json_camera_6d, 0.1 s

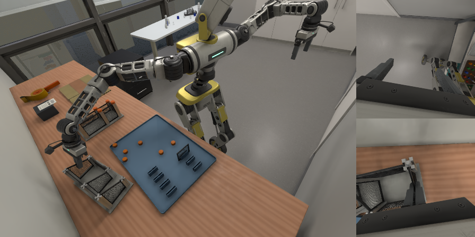R -461 218 792, -5 88 47, -85 -29 45, 2. L 659 -355 917, 14 70 70, -80 49 -34, 110. Base. Camera 1551, -13 -70 -70
{"right": {"position": [-0.461, 0.218, 0.792], "rotation": [-0.532, 0.376, -0.759, -0.845, -0.289, 0.449], "gripper": 0.002}, "left": {"position": [0.659, -0.355, 0.917], "rotation": [0.584, 0.514, -0.628, -0.800, 0.494, -0.340], "gripper": 0.110}, "base": [0.000, 0.000, 0.000]}

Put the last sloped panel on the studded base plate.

{"right": {"position": [-0.461, 0.222, 0.797], "rotation": [-0.533, 0.375, -0.759, -0.845, -0.290, 0.450], "gripper": 0.000}, "left": {"position": [0.659, -0.356, 0.917], "rotation": [0.584, 0.514, -0.628, -0.800, 0.494, -0.340], "gripper": 0.110}, "base": [0.000, 0.000, 0.000]}
